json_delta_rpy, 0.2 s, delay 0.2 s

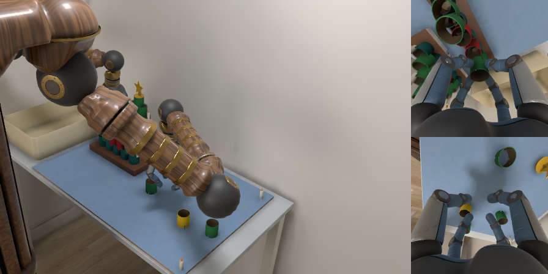R 488 -184 142, 2 0 -100, 92 -39 2, 55, tips 0 -37 178, 38 0 178, 0 38 179, -37 0 178. L 576 256 188, 1 18 -98, -97 -25 -6, 40, tips 0 30 178, 31 0 178, 0 -29 178, -30 0 178. Base. Camera -380 -985 1021, 69 52 -50, 63 -77 7

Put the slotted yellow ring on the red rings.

{"right": {"position": {"x": -7.8, "y": -31.1, "z": -13.9}, "rotation": {"roll": -0.2, "pitch": 0.1, "yaw": -7.1}}, "left": {"grip": 0.13}}
